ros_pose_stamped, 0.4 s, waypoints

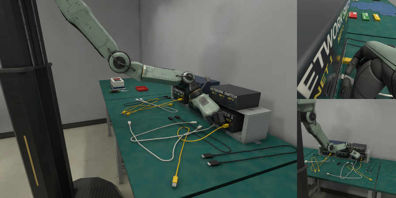R 785 -105 845, 49 12 -87, 10 -99 -8, 2, tips 21 41 129, 24 70 132, 8 54 76, -14 52 67. Base. Camera 392 -838 1211, 6 95 -30, 100 -7 -2
pose: {position: {x: 0.7854, y: -0.1050, z: 0.8446}, orientation: {x: -0.965, y: -0.038, z: -0.254, w: 0.051}}
gripper: {position: 0.0019}
thumb: {thumb_x: 0.0212, thumb_y: 0.0413, thumb_z: 0.1294}
index: {index_x: 0.0242, index_y: 0.0702, index_z: 0.1321}
middle: {middle_x: 0.0081, middle_y: 0.0543, middle_z: 0.0757}
ring: {ring_x: -0.0135, ring_y: 0.0517, ring_z: 0.0673}
base: {forward: 0.0000, left: 0.0000, turn_left: 0.000}

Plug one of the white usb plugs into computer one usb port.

pose: {position: {x: 0.7898, y: -0.1046, z: 0.8450}, orientation: {x: -0.966, y: -0.047, z: -0.254, w: 0.027}}
gripper: {position: 0.0000}
thumb: {thumb_x: 0.0273, thumb_y: 0.0681, thumb_z: 0.1121}
index: {index_x: 0.0302, index_y: 0.0442, index_z: 0.1130}
middle: {middle_x: 0.0082, middle_y: 0.0543, middle_z: 0.0758}
ring: {ring_x: -0.0135, ring_y: 0.0516, ring_z: 0.0674}
base: {forward: -0.0001, left: 0.0000, turn_left: 0.000}
